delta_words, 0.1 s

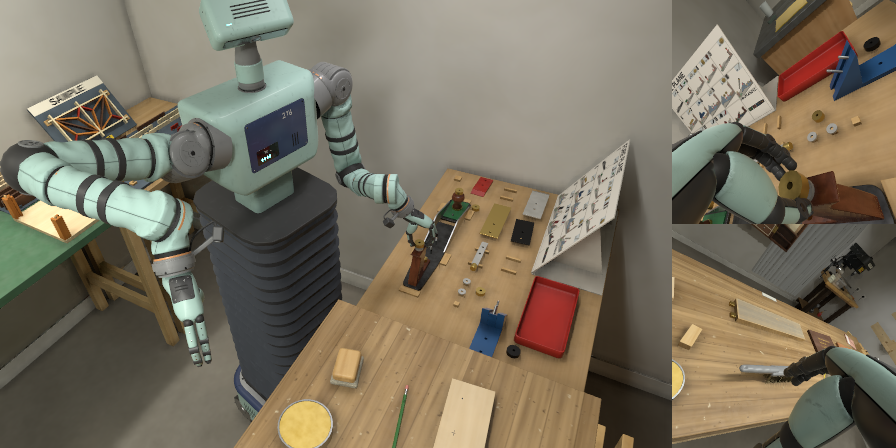R -252 661 531, 1 100 0, 29 0 -96, 81, tips 13 -10 103, 18 89 104, 3 90 105. L 190 940 1053, -1 100 -1, -100 -1 0, 27, tips 13 -19 105, 20 -59 105, 5 -59 105. Base. Camera 1081, -3 63 77, 100 5 0

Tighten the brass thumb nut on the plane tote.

R left 1 near 1 tipaway 0 L left 3 up 1 near 1 tipaway 1 ccw 15 tipright 1 close 6t500498500i500505500m500504500 B500500500
